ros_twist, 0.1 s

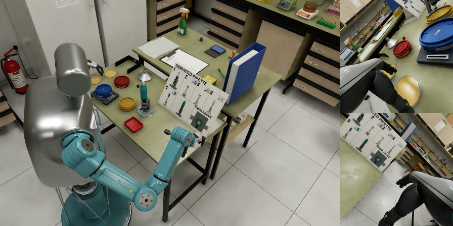R 550 -199 207, 0 0 -100, 92 39 0, 96, tips 15 -12 123, 21 106 124, 4 106 125. L 176 709 53, 0 0 -100, -100 -3 0, 96, tips 15 13 123, 21 -102 125, 4 -107 125. Base. Camera 169 -858 1226, 25 65 -72, 95 -32 4

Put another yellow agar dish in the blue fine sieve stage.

right_twist: {linear: {x: 0.000, y: 0.000, z: 0.000}, angular: {x: 0.00, y: 0.00, z: 0.00}}
right_gripper: {position: 0.096}
right_thumb: {thumb_x: 0.000, thumb_y: 0.000, thumb_z: 0.000}
right_index: {index_x: 0.000, index_y: 0.000, index_z: 0.000}
right_middle: {middle_x: 0.000, middle_y: 0.000, middle_z: 0.000}
left_twist: {linear: {x: 0.000, y: 0.000, z: -0.048}, angular: {x: 0.00, y: 0.00, z: 0.00}}
left_gripper: {position: 0.096}
left_thumb: {thumb_x: 0.000, thumb_y: 0.000, thumb_z: 0.000}
left_index: {index_x: 0.000, index_y: 0.000, index_z: 0.000}
left_middle: {middle_x: 0.000, middle_y: 0.000, middle_z: 0.000}
cmd_vel: {linear: {x: 0.000, y: 0.000}, angular: {z: 0.00}}
